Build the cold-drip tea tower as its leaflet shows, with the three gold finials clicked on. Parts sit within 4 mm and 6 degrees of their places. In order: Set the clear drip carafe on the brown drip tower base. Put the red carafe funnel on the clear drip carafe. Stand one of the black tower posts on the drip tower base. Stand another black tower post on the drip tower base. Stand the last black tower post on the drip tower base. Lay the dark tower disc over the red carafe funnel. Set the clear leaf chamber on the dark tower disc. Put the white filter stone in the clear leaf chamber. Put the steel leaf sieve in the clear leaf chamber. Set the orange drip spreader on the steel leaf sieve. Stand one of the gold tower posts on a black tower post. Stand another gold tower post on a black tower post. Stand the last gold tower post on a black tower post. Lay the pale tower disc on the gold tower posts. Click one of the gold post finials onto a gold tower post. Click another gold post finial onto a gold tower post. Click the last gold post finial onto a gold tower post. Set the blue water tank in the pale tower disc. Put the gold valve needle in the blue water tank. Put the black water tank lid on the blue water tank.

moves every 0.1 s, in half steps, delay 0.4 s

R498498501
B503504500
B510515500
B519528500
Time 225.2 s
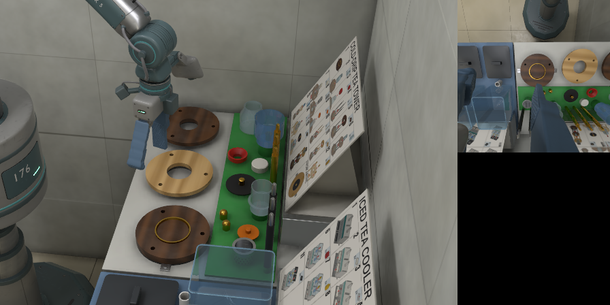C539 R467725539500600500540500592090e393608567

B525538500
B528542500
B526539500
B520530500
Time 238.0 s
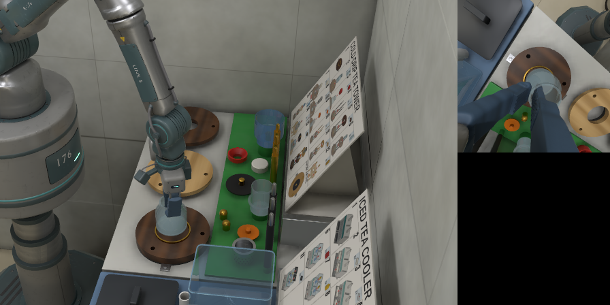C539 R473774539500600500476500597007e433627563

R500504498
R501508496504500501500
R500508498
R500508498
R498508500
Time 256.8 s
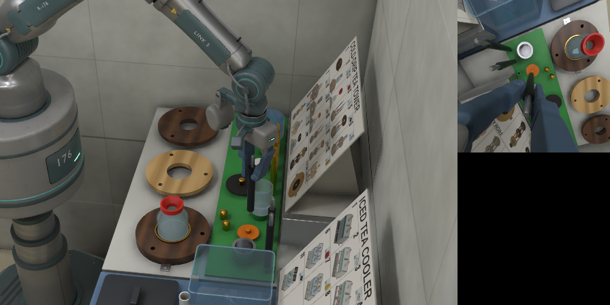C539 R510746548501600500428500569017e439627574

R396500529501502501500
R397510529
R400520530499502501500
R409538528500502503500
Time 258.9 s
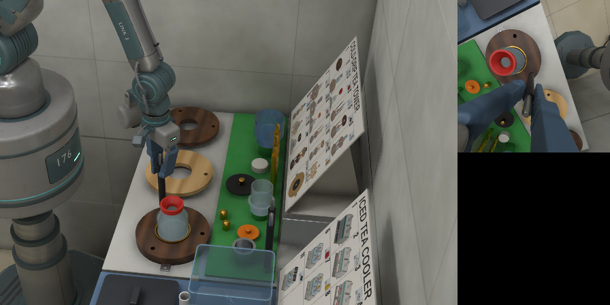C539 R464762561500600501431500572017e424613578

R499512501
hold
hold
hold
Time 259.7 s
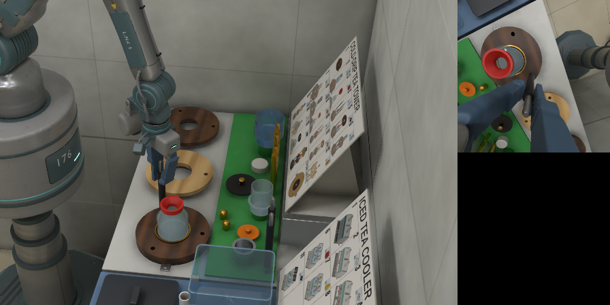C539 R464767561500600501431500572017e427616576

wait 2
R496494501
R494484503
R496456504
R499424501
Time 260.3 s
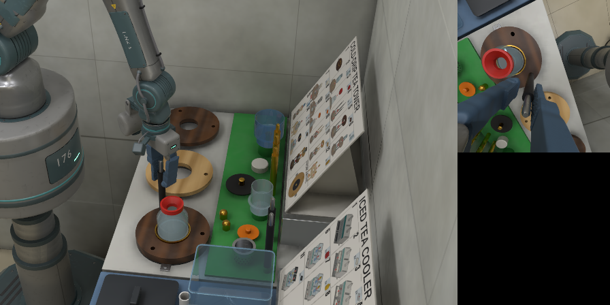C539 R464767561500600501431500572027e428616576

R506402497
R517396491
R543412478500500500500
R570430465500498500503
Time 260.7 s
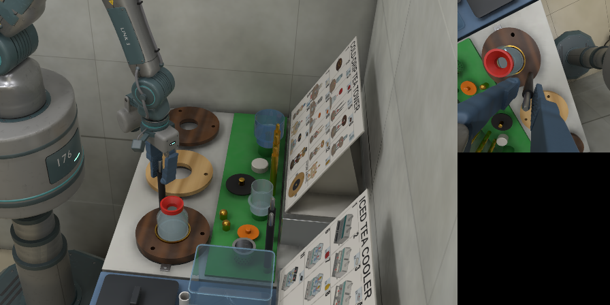C539 R463761562500600501431500572027e421611579

R590450456
R597462452500498500505
R597474453
R599480452499498499500
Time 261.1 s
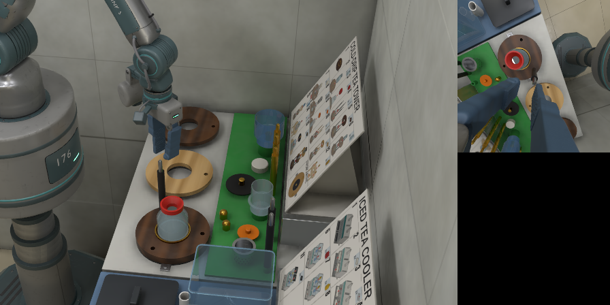C539 R469742559501600500431500572027e412606582

R599486452499496499500
R599492452
R600500453499498499500
R598508452499498499500
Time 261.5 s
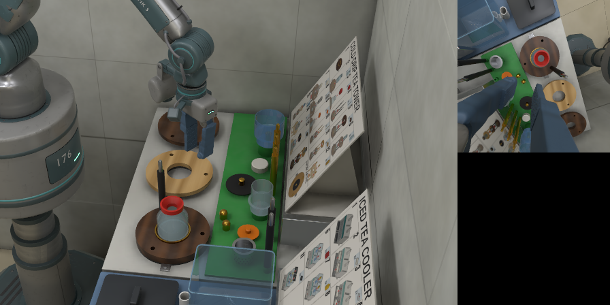C539 R490734549500600501430499571032e423613578

R596522452499498499500
R587534455499498499500
R562544469
R534546484
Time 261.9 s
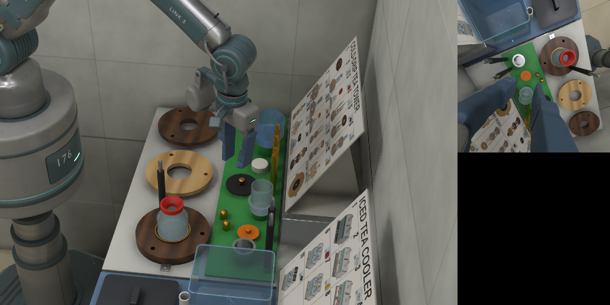C539 R512733538499600500428499569032e437626571

R511528495
R500508500
hold
hold
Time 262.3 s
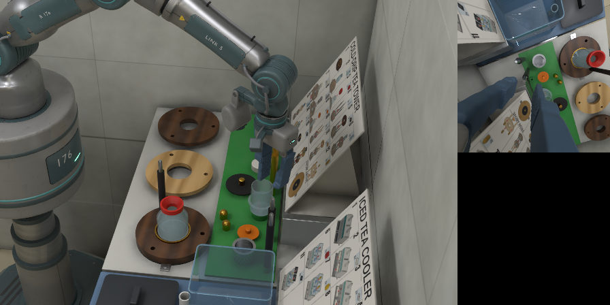C539 R528741530499600500427499569032e448642566

hold
R499528501
R499556501499498499500
R499572501
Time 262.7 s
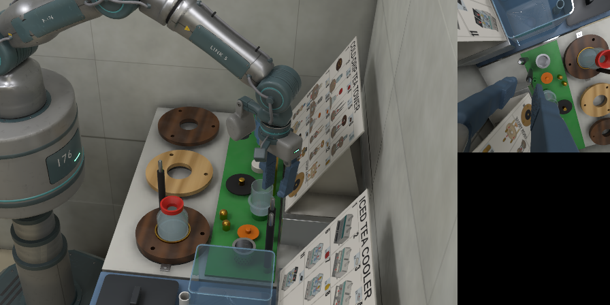C539 R529744530500600500427500569032e448642566

R499566501
R496558501
R497544500
R500534500
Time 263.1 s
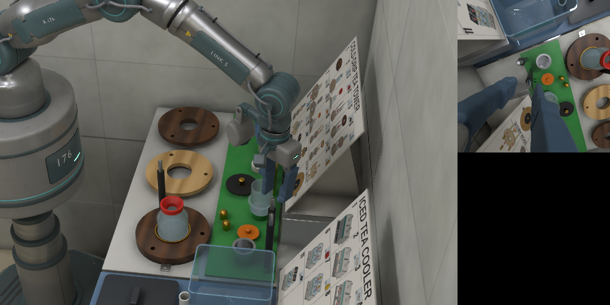C539 R529754530500600499427501568032e451647565

R503524497
R501514499
hold
hold
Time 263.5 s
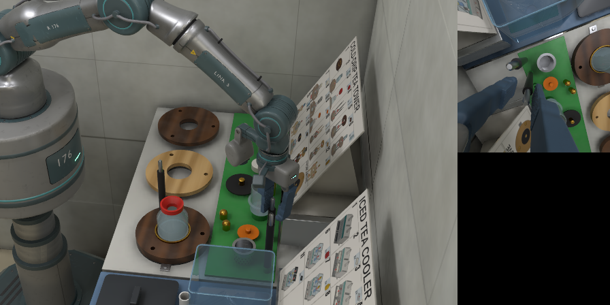C539 R529764530500600499427501568032e453652564

R497496500500500500478
hold
hold
hold
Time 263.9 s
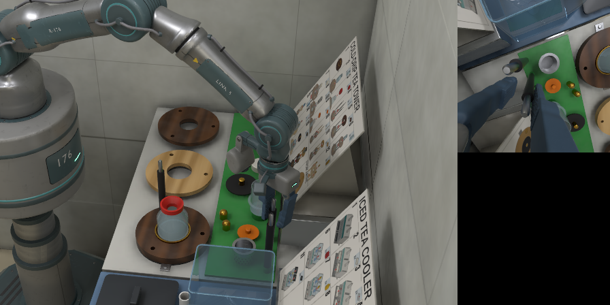C539 R530767529500600499427501568032e454654563

hold
hold
R499474501
R496446501
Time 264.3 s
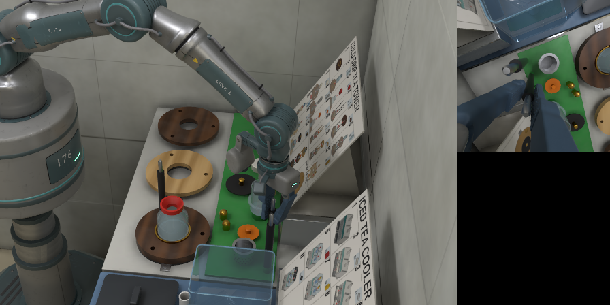C539 R529767529500600500427500568017e454654563

R486416502
R469406502500502500500
R443408500
R421424500
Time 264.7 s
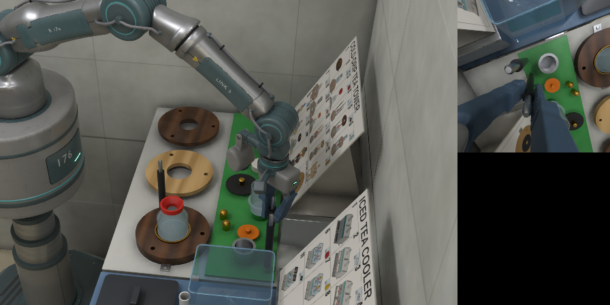C539 R529762529500600499427500568017e453651564

R402444501500502500500
R392462502
R387478500501502501500
R387492500501502501500
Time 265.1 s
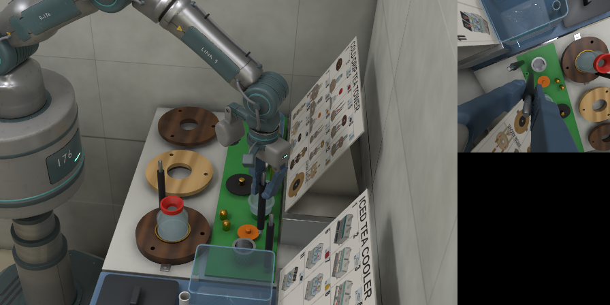C539 R519744529501600499427501569017e442634566

R385504502501504501500
R385514502
R390526502500502503500
R394538501500502503500
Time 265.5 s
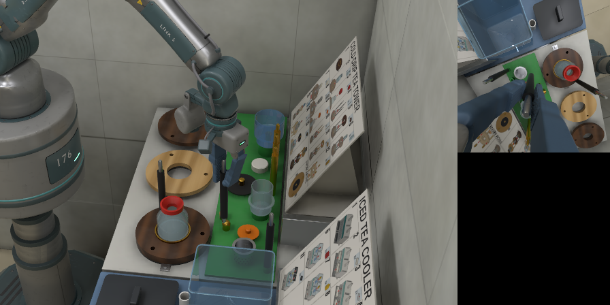C539 R496739529502600500428501570017e427619568

R405554501
R419566502
R446564503
R470554502499502501500
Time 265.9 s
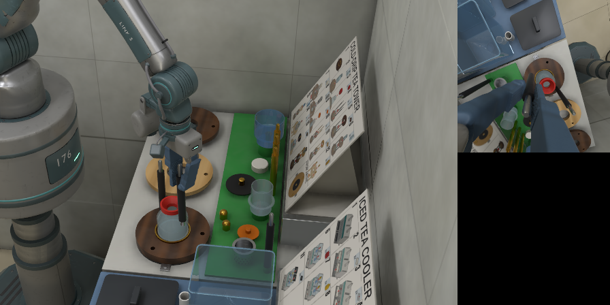C539 R470747529501600500430501571017e417613567

R489530503
hold
hold
hold
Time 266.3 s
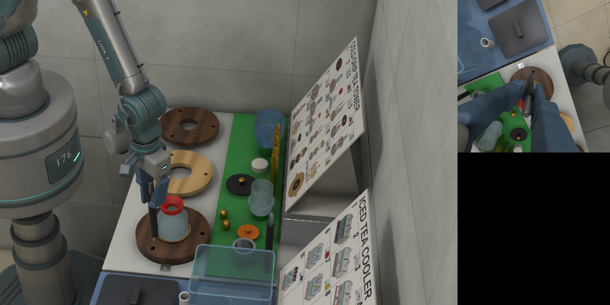C539 R460759529500600500430501572017e418616562

hold
R499502501
R499508501
R499512501
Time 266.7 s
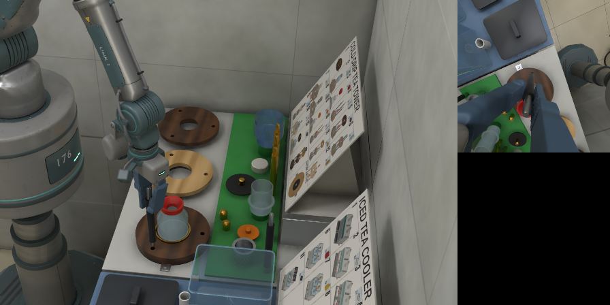C539 R460760529500600499431501572017e419616562

R500512503
R499514504
R497516503
R499518501
R499516501
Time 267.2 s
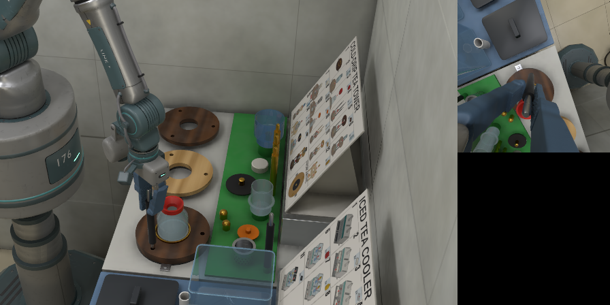C539 R460762529500600499431500572017e420618561

R499508501
hold
hold
R499498501500500500510
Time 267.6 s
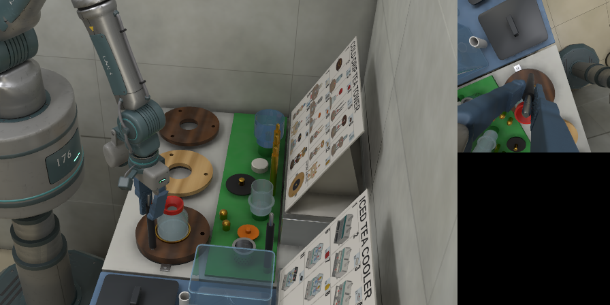C539 R460767529500600499431501572017e423620559

hold
hold
hold
hold
hold
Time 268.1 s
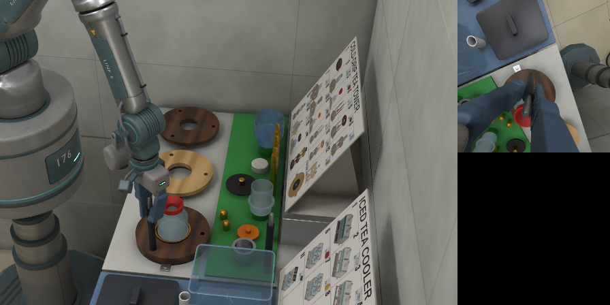C539 R460767529500600499431500572017e423620559

R499494504
R497492506
R496472504
R497442503
R501414501
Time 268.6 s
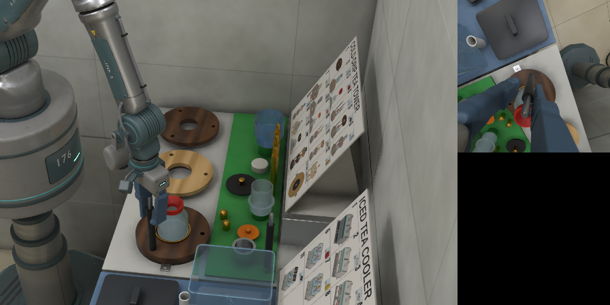C539 R460767529500600500431500572027e423620559

R506398500
R527402495
R558420489500498500500
R585440485501498501503
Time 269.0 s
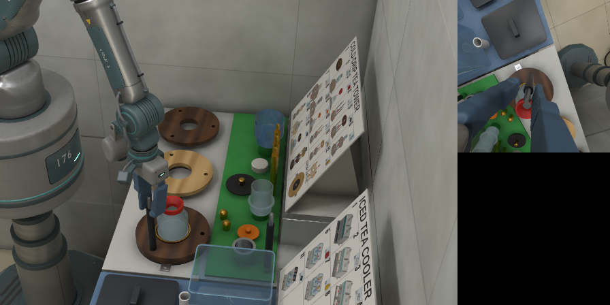C539 R460754530500600499431501572027e417614564

R597456484501498501500
R603466484500498500504
R603474484
R605482483500496497500
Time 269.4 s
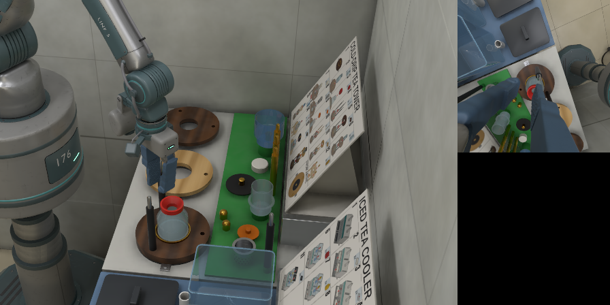C539 R470739527500600500430500571027e414611569

R605490481
R605496481
R605502482500498500500
R602514485
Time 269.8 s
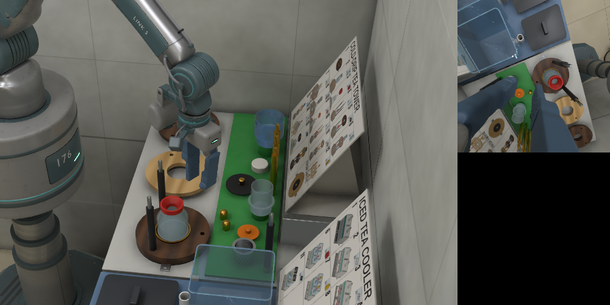C539 R493734524500600500429500570031e425618566

R598530484500498497500
R578542487
R548546493
R520536498
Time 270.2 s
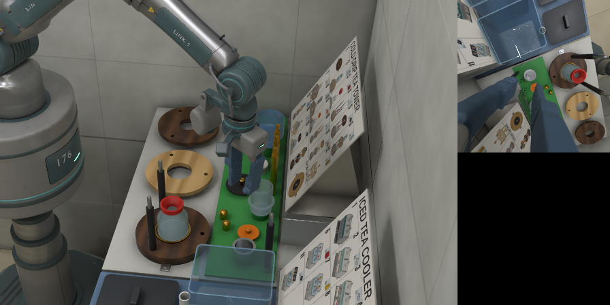C539 R515734520499600501428499569031e439633562

hold
R499500501
hold
R499500501500498500500
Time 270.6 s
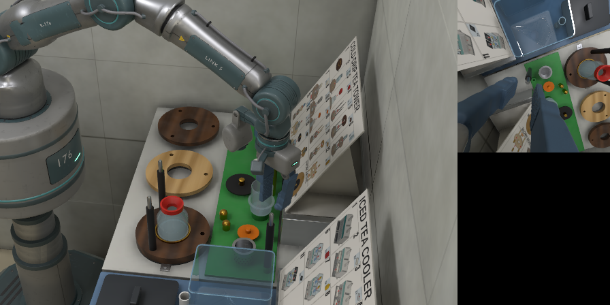C539 R527744518500600501427499569031e448647559

hold
hold
hold
hold
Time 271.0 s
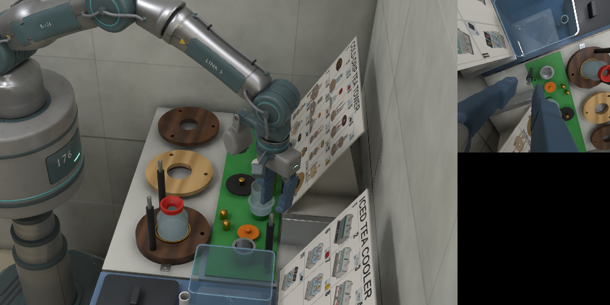C539 R527744518500600501427500568031e448647559

hold
R497526500
R497554500497502500500
R497570500
R497566503
R497556503
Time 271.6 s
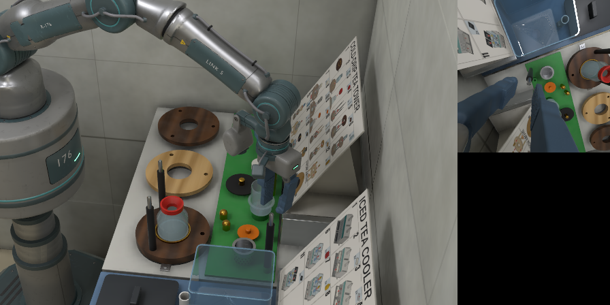C539 R528744517500600501427500568031e449648559

R499544501
R501532499
R501524499
R501512499
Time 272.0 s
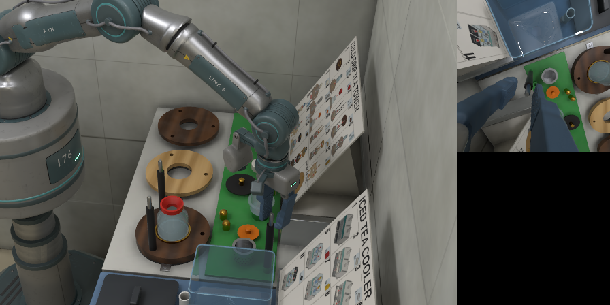C539 R527760517500600500427500569031e451654558

hold
hold
R497496503500500500478
hold
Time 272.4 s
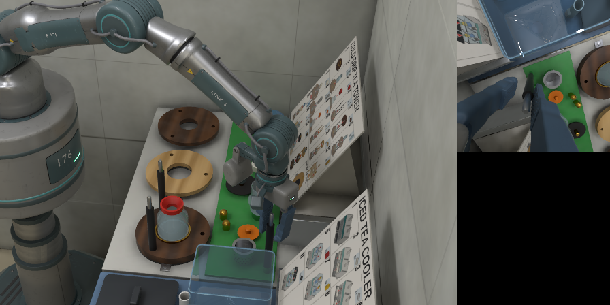C539 R528766517500600500427500569031e453658557

hold
hold
hold
hold
hold
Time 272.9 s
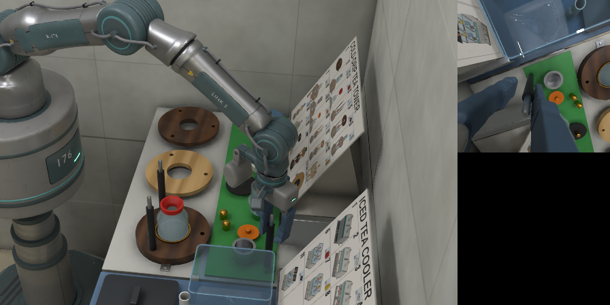C539 R528766517500600500427500569022e453658557

hold
R497476500
R496454501
R485432511500506500500
R471426522500510500500
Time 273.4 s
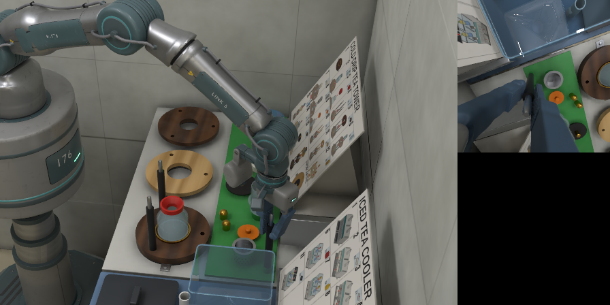C539 R528766517500600500427500569017e453658557

R448432536500516500500
R429450548500520500500
R419470555500522500500
R417484558502524501500
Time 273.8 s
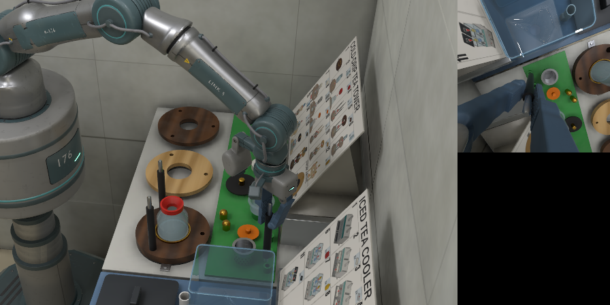C539 R524753519500600499431501572017e449648559

R416500558502524501500
R418510557502524501500
R422526554501522503500
R429538549501518503500
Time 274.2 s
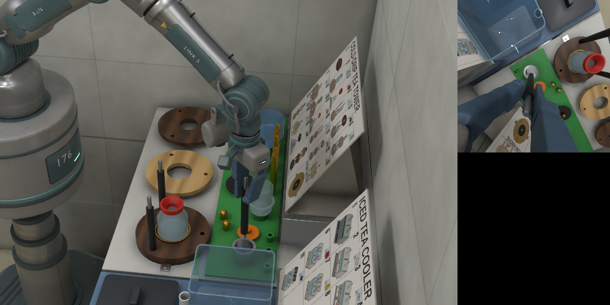C539 R507748531501600499444501583017e438630566

R451546533502514501500
R473540518502508501500
R489524506500504500500
hold
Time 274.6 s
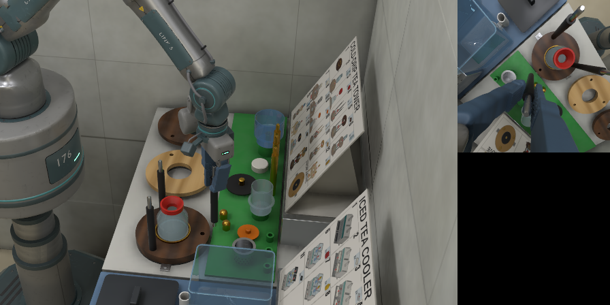C539 R493754541500600499456501590017e432622571

hold
hold
hold
R499502502
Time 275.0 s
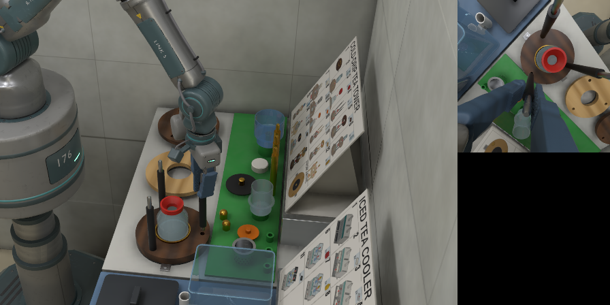C539 R490760543500600500460500592017e433623570

R499506502502500501500
R497510501
R497510501
R497508501
R497508501
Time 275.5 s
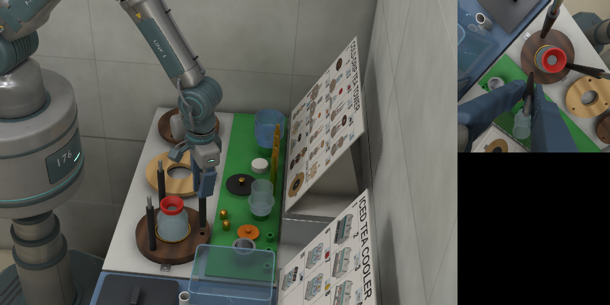C539 R490760543500600500460500592017e434624570

R497512501
R499518502
R499518502
R499512502
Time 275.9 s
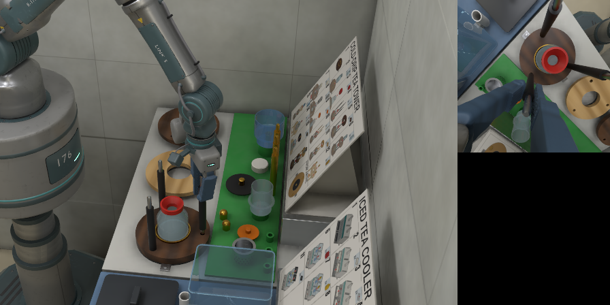C539 R490763543500600500460499592017e435625569

hold
R497498501
R497498501
hold
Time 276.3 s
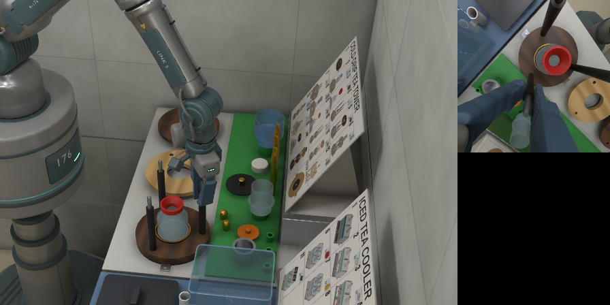C539 R490767543500600500460500592017e437627568

R497498501499500502510
hold
R499498502500500500500
hold
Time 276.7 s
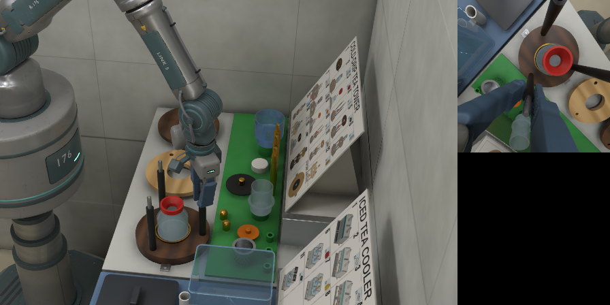C539 R490767543500600500460500592017e437627568

hold
R497494503
R496486505
R496456505
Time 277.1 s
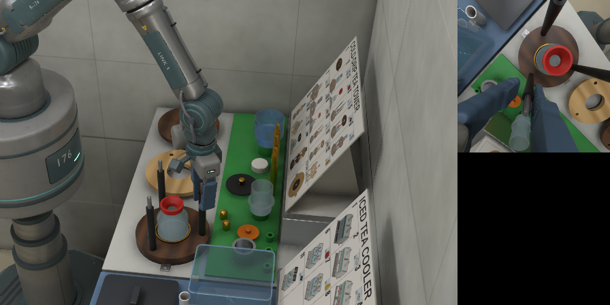C539 R490767543499600500460500592027e437628568

R498428505
R497416516500498500500
R498424534
R495460566500494500500
R490498594500490500511
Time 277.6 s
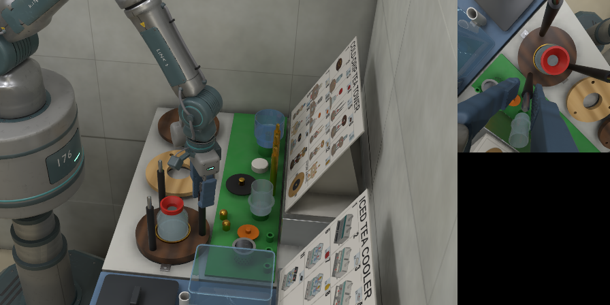C539 R489761543500600500460500592027e433623571

R489522608500488500500
R489524606500486500524
R488526604502486501500
R489528606502484501518
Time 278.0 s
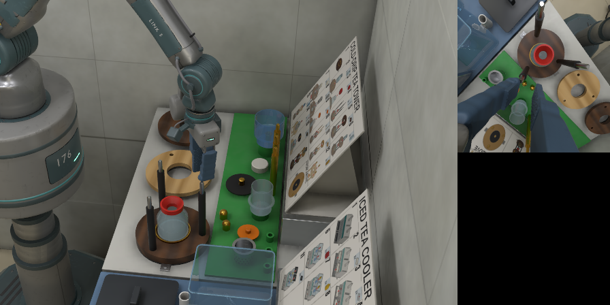C539 R488750554500600500457500590027e428616579

R489532605503484499500
R488532604501482498513
R488532603501482498500
R487534602503482500500
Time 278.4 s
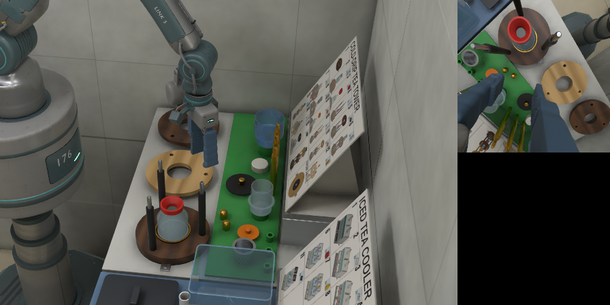C539 R487755576499600500448500586058e431616590

R489536601503482500500
R489536600503484500500
R487536601503484500500
R490536601501484499500
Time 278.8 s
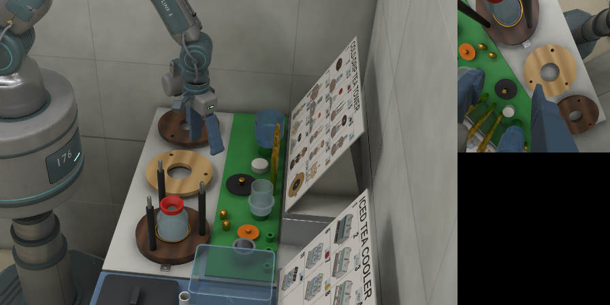C539 R484764601500600499436500577081e435618601

R490538600501484499500
R489540600503486500500
R489540597503488500500
R490542591502490499500
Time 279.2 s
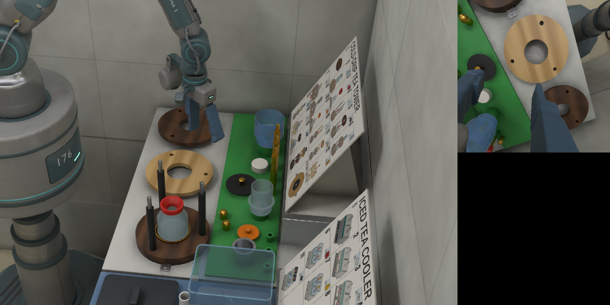C539 R483771620500600500428500570081e439623615

R492538573502492499500
R493532550503494500500
R497518522
R498504507
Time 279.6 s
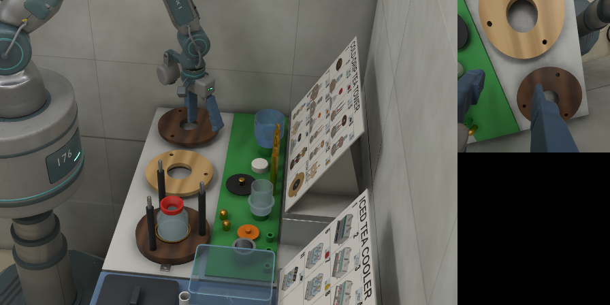C539 R481781644500600499421500561081e442631629

hold
hold
R499498498
hold
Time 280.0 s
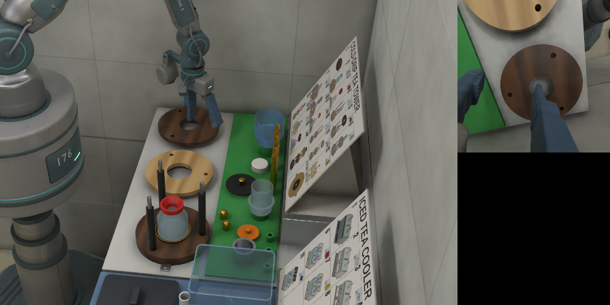C539 R480786651499600500419499559081e444635634

hold
hold
hold
hold
R498496497
